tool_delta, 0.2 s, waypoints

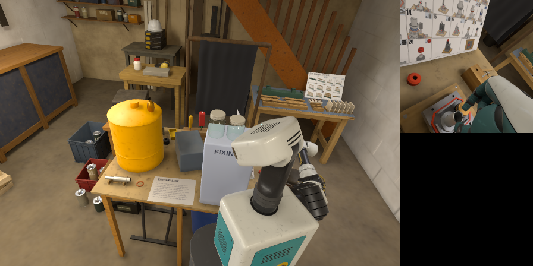R 592 931 1037, 0 100 0, -33 0 95, 12, tips 15 28 124, 15 64 126, 6 44 64, -10 43 57, -22 41 52. Base. Camera 1038, 3 57 82, 100 -5 0

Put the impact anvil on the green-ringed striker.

R500500500500500500503t500498500i500503499m500499507r500498507l501498505 B500500500
